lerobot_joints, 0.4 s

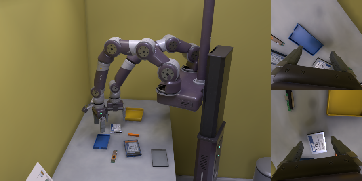R joints -41 66 25 54 0 35 -82, 424 130 876, -1 -1 -100, -84 -55 1, 94. L joints 15 49 28 87 1 15 -141, 435 288 903, 0 -1 -100, 82 -57 0, 94. Torso joints 854. Base. Camera -420 1451 1736, 43 -81 -39, -88 -47 1
{"right_j1.pos": -41.3, "right_j2.pos": 65.9, "right_j3.pos": 25.3, "right_j4.pos": 54.5, "right_j5.pos": -0.3, "right_j6.pos": 34.9, "right_j7.pos": -81.7, "right_grip.pos": 100, "left_j1.pos": 14.8, "left_j2.pos": 49.5, "left_j3.pos": 28.2, "left_j4.pos": 87.5, "left_j5.pos": 1.1, "left_j6.pos": 15.0, "left_j7.pos": -140.8, "left_grip.pos": 100, "t1.pos": 854.2, "forward.pos": 0.0, "left.pos": 0.0, "turn_left.pos": 0.0}

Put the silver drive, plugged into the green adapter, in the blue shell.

{"right_j1.pos": -41.2, "right_j2.pos": 66.9, "right_j3.pos": 25.1, "right_j4.pos": 53.6, "right_j5.pos": 0.2, "right_j6.pos": 34.5, "right_j7.pos": -83.3, "right_grip.pos": 100, "left_j1.pos": 14.7, "left_j2.pos": 49.5, "left_j3.pos": 28.2, "left_j4.pos": 87.5, "left_j5.pos": 0.8, "left_j6.pos": 14.9, "left_j7.pos": -140.3, "left_grip.pos": 100, "t1.pos": 854.2, "forward.pos": -0.1, "left.pos": 0.0, "turn_left.pos": 0.0}
